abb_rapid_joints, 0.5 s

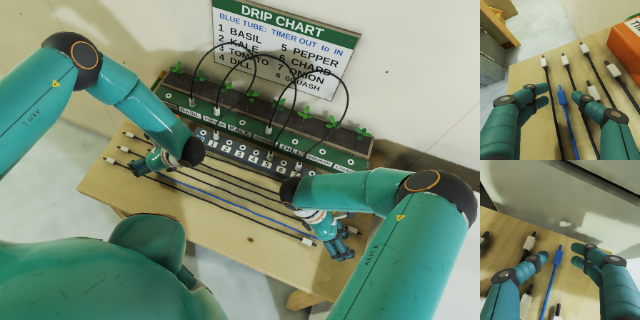R joints 91 40 -125 97 75 -81 -119, 388 -336 761, -2 -71 -71, -92 -26 29, 34, tips 0 -26 145, 12 25 147, -12 25 146. L joints 96 26 -127 91 -94 80 65, 391 250 762, -1 71 -71, 92 -27 -28, 34, tips 0 26 145, 12 -25 146, -12 -25 146. Torso joints 481. Base. Camera 91 -140 1567, 45 15 -88, 38 -92 3
T_ROB_R: MoveAbsJ [91.5,39.9,-125.5,97.3,74.8,-81.5,-118.6], vmax, fine, tool0;
T_ROB_R: g_MoveTo 33.7;
T_ROB_R: Set_thumb [0.0,-26.0,145.3];
T_ROB_R: Set_index [11.5,24.8,146.6];
T_ROB_R: Set_middle [-11.5,24.8,146.3];
T_ROB_L: MoveAbsJ [96.4,25.7,-127.4,91.4,-94.0,80.3,64.9], vmax, fine, tool0;
T_ROB_L: g_MoveTo 33.9;
T_ROB_L: Set_thumb [0.0,26.2,145.5];
T_ROB_L: Set_index [11.5,-24.6,146.4];
T_ROB_L: Set_middle [-11.5,-24.9,146.5];
Set_torso [481.0];
Set_base [0.0,0.0,0.0];

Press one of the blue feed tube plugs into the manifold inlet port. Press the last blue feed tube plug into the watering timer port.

T_ROB_R: MoveAbsJ [89.1,38.1,-125.5,94.2,74.0,-80.6,-118.7], vmax, fine, tool0;
T_ROB_R: g_MoveTo 19.0;
T_ROB_R: Set_thumb [0.0,-18.5,145.2];
T_ROB_R: Set_index [11.5,15.6,146.6];
T_ROB_R: Set_middle [-11.5,17.4,146.3];
T_ROB_L: MoveAbsJ [93.8,23.7,-128.1,87.8,-95.2,79.7,64.3], vmax, fine, tool0;
T_ROB_L: g_MoveTo 16.6;
T_ROB_L: Set_thumb [0.0,16.7,145.4];
T_ROB_L: Set_index [11.5,-15.5,146.4];
T_ROB_L: Set_middle [-11.5,-15.8,146.5];
Set_base [0.1,0.0,0.0];
